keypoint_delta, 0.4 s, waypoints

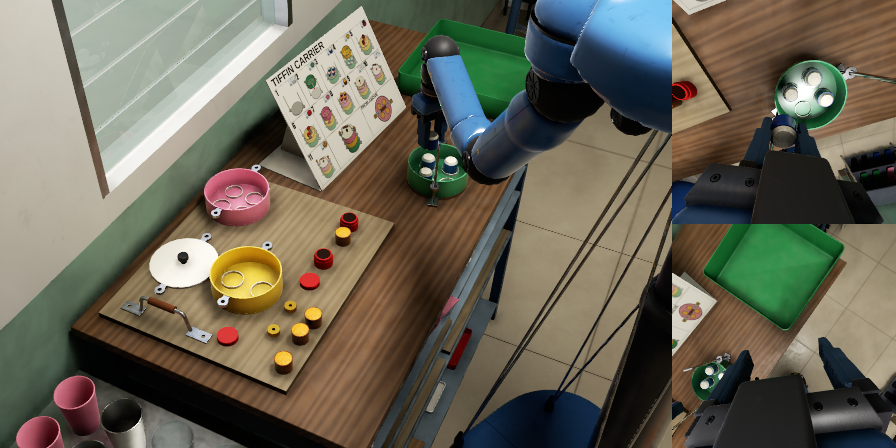R 513 973 1710, -13 91 40, 95 0 31, 94. L 221 1111 1484, 0 100 0, 85 1 52, 35. Base. Camera 2122, 0 68 73, 100 0 0

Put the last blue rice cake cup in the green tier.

R500500500 L552557511498500501507502503 B500500500
